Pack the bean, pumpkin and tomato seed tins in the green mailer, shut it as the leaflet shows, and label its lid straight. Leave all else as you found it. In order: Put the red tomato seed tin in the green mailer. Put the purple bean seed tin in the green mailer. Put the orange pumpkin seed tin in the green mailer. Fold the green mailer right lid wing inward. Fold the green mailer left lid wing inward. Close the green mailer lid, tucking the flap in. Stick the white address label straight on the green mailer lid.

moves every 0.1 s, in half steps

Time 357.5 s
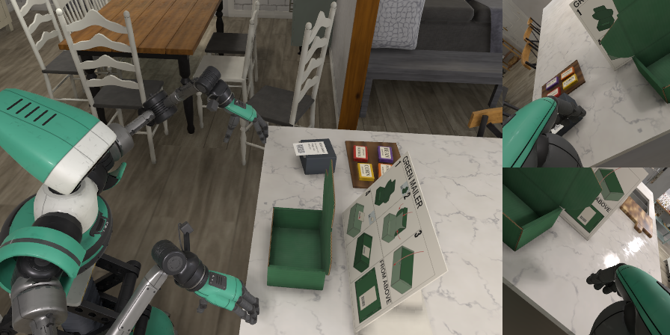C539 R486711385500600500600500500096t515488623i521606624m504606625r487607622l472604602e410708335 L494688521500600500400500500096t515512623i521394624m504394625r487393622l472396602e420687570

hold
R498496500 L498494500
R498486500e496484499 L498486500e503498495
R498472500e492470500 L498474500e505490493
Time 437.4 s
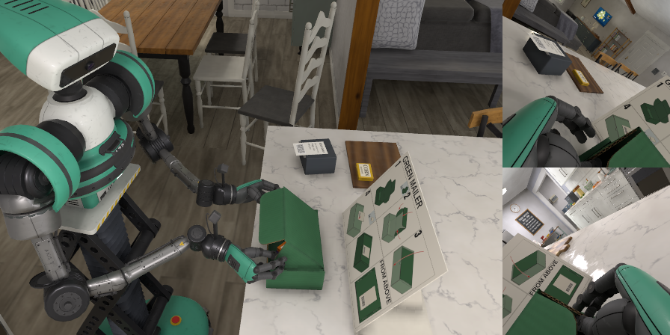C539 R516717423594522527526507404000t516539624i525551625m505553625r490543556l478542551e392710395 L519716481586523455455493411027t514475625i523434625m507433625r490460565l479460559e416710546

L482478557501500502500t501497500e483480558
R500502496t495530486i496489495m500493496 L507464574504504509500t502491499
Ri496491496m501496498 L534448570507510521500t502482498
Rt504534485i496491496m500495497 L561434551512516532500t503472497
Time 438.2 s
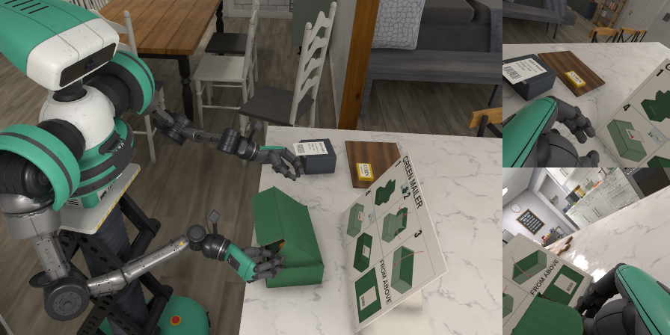C539 R516717423594522528527507404000t514537625i524548624m504550623r490543556l478542551e392709395 L533699489561557445442486420018t516467623i523434625m507433625r490460566l478461559e437700555

Rt504530487i496489494 L546484404515532546500
L539498389512532545500
L534510387509532544500
L531522389505530544500
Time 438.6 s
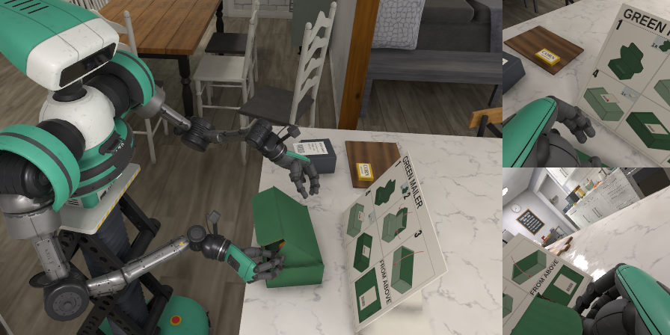C539 R516717423594522528527507404000t514536625i525547624m502549622r490543556l478542551e392709395 L540699468526577442431472433024t515473624i523434625m507433625r490460566l478461559e457692535

Rm503490494 L526530404501526541500e557444419
L520532425499520536500e548442447
L515532451497514528500e538448472
Ri495489495m503489494 L508530470496510520500e521466484
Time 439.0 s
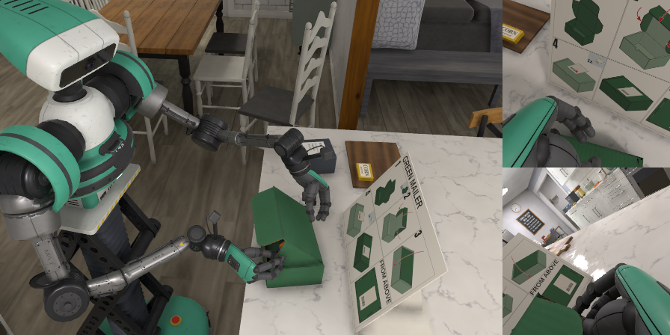C539 R516717423593522528527507404000t514536625i525547624m502549622r490543556l478542551e392710395 L543705451496580440431454444024t515473624i523434625m507433625r490460566l478461559e468681522

Rt502518494i497494497m503492495 L500530485497504512500e507488490
Rt500502500i499499500m500499500 L489532494
Rt499499500i499501500m498501500 L484526499501500502500
Rt499499499i500501499m498502500 L490512502500500500500
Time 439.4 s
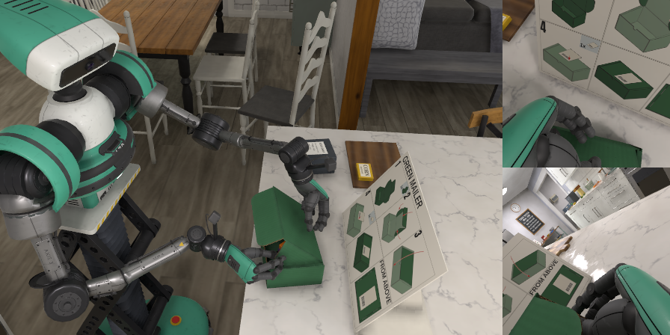C539 R516717423593522528527507404000t515534626i525548624m503549623r490543556l478542551e392709395 L541711449490579439433450446024t515473624i523434625m507433625r490460566l478461559e468681521

Rt499499499i500502499m499503500 L498504501
Rt499499499i500503499m498503500
Rt500495499i502512501m500511502r500498504l500500503
Rt501493499i501515501m500514502r500499504l500499503
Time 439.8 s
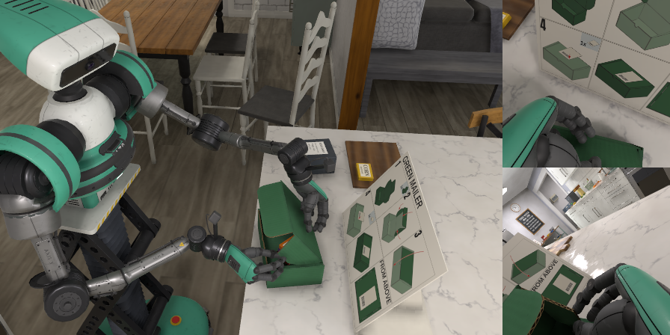C539 R516718423593522528527507404007t514532625i526553623m501555623r490542557l478541551e392709395 L541711449490579439433449446024t515473624i523434625m507433625r490460566l478461559e468681521

Rt501495500i499513502m503511502r500498507l501498506
Rm504505501l500499504
Ri498502501m503502501r500500503 Lt500500501
Rt500501500i499501500m502501500r500500502l500500502
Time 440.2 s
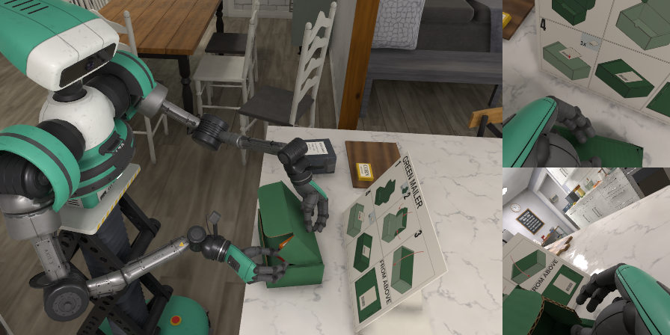C539 R516717423593522528527507404024t515526625i525566625m505566625r490540563l478540557e392709395 L541711449490579439433450446024t515472624i523434625m507433625r490460566l478461559e468681521

Rm501501500r500500502
Lt500501500
R489498501r500500502l501500501
R470492501r500500501
R453492504500496500500 L498500501t499501500
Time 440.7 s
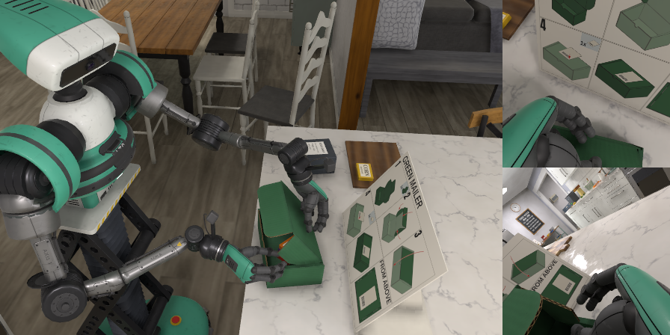C539 R514717423593522528527507404024t515527625i524566625m506566625r490540566l479540559e390710394 L541711449490579439433449446024t515473624i523434625m507433625r490460566l478461559e468681521

R446496507500492500500l500499501
R441504511501484502500e440494479
R435512517502472504500e422490479
R428516524503462505500e416480466
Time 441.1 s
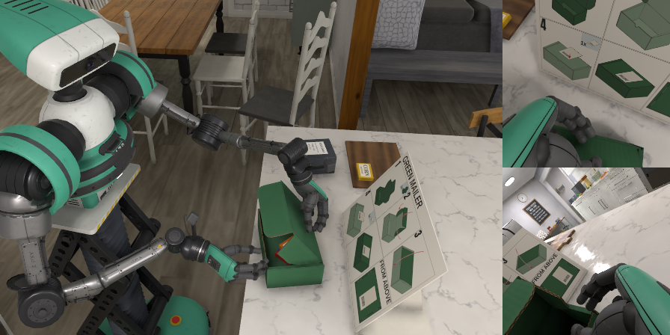C539 R502718426589524539538509408024t515527625i524566625m506566625r490540566l478539560e377708390 L541711449490579439433449446024t516473624i523434625m507433625r490460566l478461559e468681521

R420516532502454508500e419468453
R424506540502448510500e444454431
R436488547502446510500e482440409 Lt498501500
R457466555501448513500e532432397
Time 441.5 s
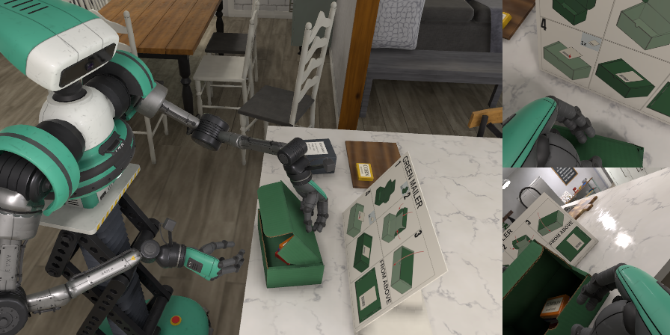C539 R486719435568529567566514427024t515527625i524566625m506566625r490540566l478539560e366700377 L541711449490579439433449446024t516472624i523434625m507433625r490460566l478461559e468681521

R481440564500450515500
R508418565499456516500
R532404560495468518500
R553400553490484518500 Lt498501500
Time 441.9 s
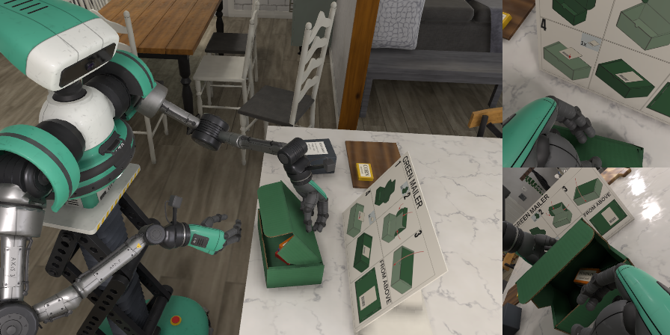C539 R485704448543535583582523448024t515527625i524566625m506566625r490540566l478539560e385689363 L541711449490579439433450446025t515473624i523434625m507433625r490460566l478461559e468681521

R569400545488500517500
R572418533485516516500e632506554
R563446517484532514500e613510565
R547476501485540511500e582510564
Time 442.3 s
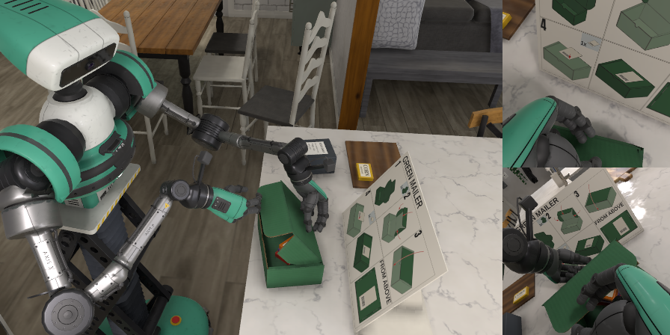C539 R499689455546547575574526438024t515527625i524566625m506566625r490540566l478539560e411689372 L541711449490579439433449446025t515473624i523434625m507433625r490460566l478461559e468681521

R528502489488540508500
R515514484490534507500
R506518489494526505500
R503510492495518503500
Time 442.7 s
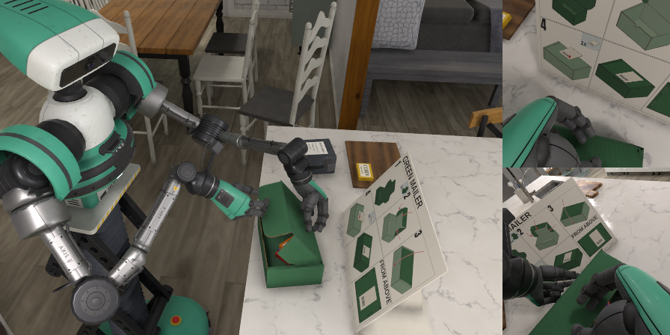C539 R504690452559555559556525421024t515527625i524566625m506566625r490540566l478539560e418692380 L541711449490579439433449446024t515473624i523434625m507433625r490460566l478461559e468681521

R500506496
hold
hold
R500500500
